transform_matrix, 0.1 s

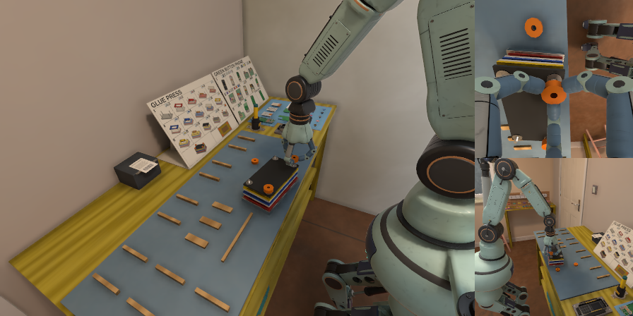R 322 -98 110, 1 0 -100, -82 57 -1, 24, tips 0 -21 131, 17 9 132, -17 10 131. Base. Camera 160 536 575, 43 -70 -58, -87 -49 -5
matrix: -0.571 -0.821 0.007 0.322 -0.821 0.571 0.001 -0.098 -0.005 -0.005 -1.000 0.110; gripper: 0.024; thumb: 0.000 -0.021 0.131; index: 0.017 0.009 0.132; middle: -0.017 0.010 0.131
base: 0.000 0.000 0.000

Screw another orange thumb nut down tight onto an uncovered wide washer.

matrix: -0.572 -0.821 0.007 0.322 -0.821 0.572 0.002 -0.097 -0.005 -0.005 -1.000 0.105; gripper: 0.010; thumb: 0.000 -0.017 0.129; index: 0.009 0.005 0.127; middle: -0.010 0.007 0.128
